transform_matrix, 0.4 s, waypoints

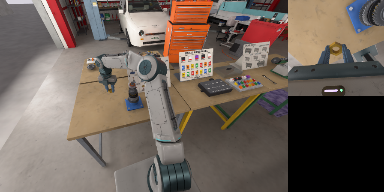R 649 157 202, 1 1 -100, -47 -88 -1, 31. Camera 1 123 723, 68 -23 -69, -33 -95 0
matrix: 0.885 -0.466 0.007 0.649 -0.466 -0.885 0.009 0.157 0.002 -0.011 -1.000 0.202; gripper: 0.031

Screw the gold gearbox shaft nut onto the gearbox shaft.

matrix: 0.866 -0.500 0.002 0.648 -0.500 -0.866 0.006 0.050 -0.001 -0.006 -1.000 0.259; gripper: 0.021
